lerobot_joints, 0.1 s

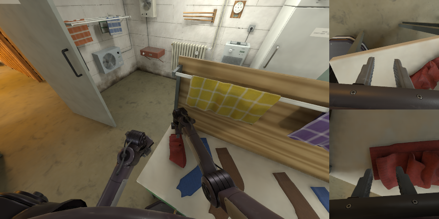R joints 31 -12 -20 60 -4 -91 106, 575 -11 857, 3 -1 -100, -98 -20 -2, 42. L joints -15 2 -11 122 3 -97 64, 394 157 897, 16 -6 -99, 82 -55 17, 34. Torso joints 810. Base. Head 9 45. Camera 136 13 1524, 70 11 -71, 15 -99 0
{"right_j1.pos": 31.1, "right_j2.pos": -11.6, "right_j3.pos": -20.5, "right_j4.pos": 59.7, "right_j5.pos": -3.8, "right_j6.pos": -91.3, "right_j7.pos": 105.6, "right_grip.pos": 38, "left_j1.pos": -14.6, "left_j2.pos": 1.5, "left_j3.pos": -10.8, "left_j4.pos": 122.0, "left_j5.pos": 2.6, "left_j6.pos": -97.5, "left_j7.pos": 64.3, "left_grip.pos": 31, "t1.pos": 810.4, "forward.pos": 0.0, "left.pos": 0.0, "turn_left.pos": 0.0, "pan.pos": 8.5, "tilt.pos": 44.6}

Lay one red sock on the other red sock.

{"right_j1.pos": 31.2, "right_j2.pos": -11.7, "right_j3.pos": -20.6, "right_j4.pos": 59.4, "right_j5.pos": -3.7, "right_j6.pos": -91.0, "right_j7.pos": 105.7, "right_grip.pos": 38, "left_j1.pos": -14.6, "left_j2.pos": 1.5, "left_j3.pos": -10.8, "left_j4.pos": 122.0, "left_j5.pos": 2.6, "left_j6.pos": -97.5, "left_j7.pos": 64.3, "left_grip.pos": 31, "t1.pos": 810.4, "forward.pos": 0.0, "left.pos": -0.1, "turn_left.pos": 0.0, "pan.pos": 8.5, "tilt.pos": 44.6}
